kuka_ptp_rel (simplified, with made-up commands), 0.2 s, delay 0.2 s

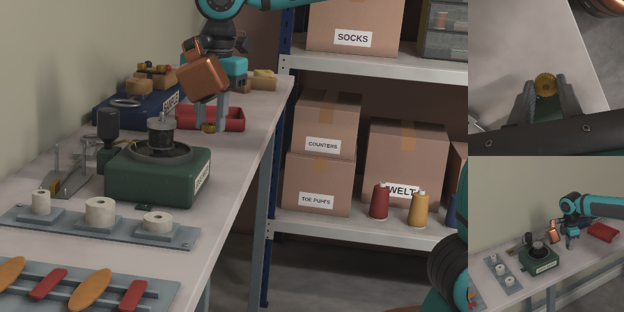R joints -40 -5 108 0 77 -58, 478 345 84, 0 0 -100, -99 -13 0, 29. Camera -197 1373 414, 49 -82 -30, -84 -53 7

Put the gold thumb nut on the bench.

PTP_REL {A1 0.06, A2 0.31, A3 1.94, A4 -0.16, A5 -2.31, A6 3.31}
GRIP(0.0)
